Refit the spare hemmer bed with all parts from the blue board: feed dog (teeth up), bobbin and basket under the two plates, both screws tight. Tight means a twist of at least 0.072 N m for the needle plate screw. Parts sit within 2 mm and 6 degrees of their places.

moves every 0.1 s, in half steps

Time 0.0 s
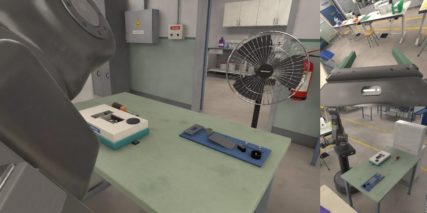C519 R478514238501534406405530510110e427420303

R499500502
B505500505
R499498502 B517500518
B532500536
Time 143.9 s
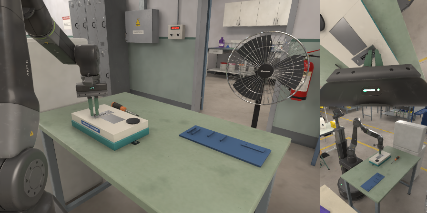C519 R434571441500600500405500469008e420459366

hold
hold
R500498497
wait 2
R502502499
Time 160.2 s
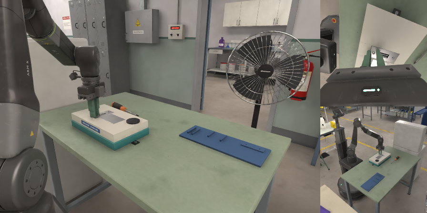C519 R434572441500600500522500597015e420459367

R500498497500390500500
R500498497500390500500
R500500500500390500500
R500500500501390502500
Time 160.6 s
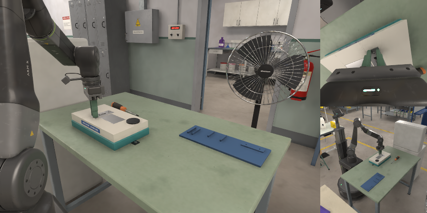C519 R433572441500600500443500582015e420459367

R502498499501390502500
R502498499500392500500
R500498497500392500500
R500500497500390500500
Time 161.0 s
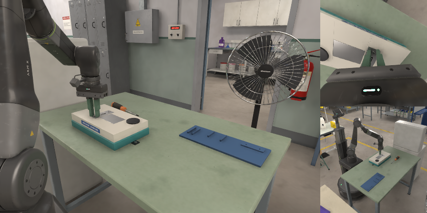C519 R434572441500600500403500524015e420459367

R502500499500390500500
R500498500500390500500
R499498498500390500500
R500498497500390500500
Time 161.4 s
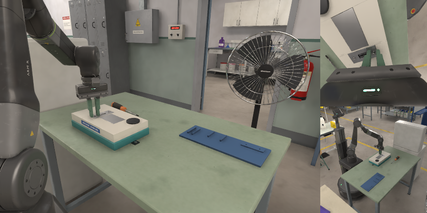C519 R433572441500600500423500436015e420459367

R502500499500390500500
R502500499500390500500
R502498499500390500500
R500498497501390502500
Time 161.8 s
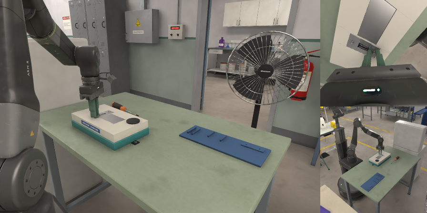C519 R434572441500600499496499400015e420459367

R499498498501392502500
R502500499500392500500
R502500499500390500500
R500498497500390500485
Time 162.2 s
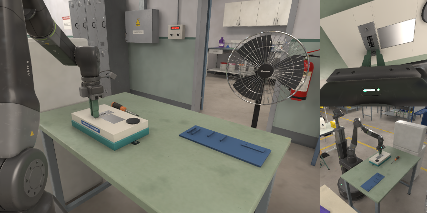C519 R434572441500600499571500429015e420459367

R499498498501390502500
R500498500501406502500
R502500499500482500500
R500500497500564500500
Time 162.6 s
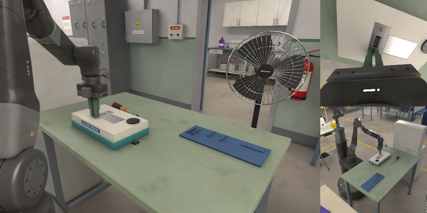C519 R434571441500600500591500458008e420459367

R499500498500602500500
R499500498500610500500
R499500498500612500500
R499500498500612500500
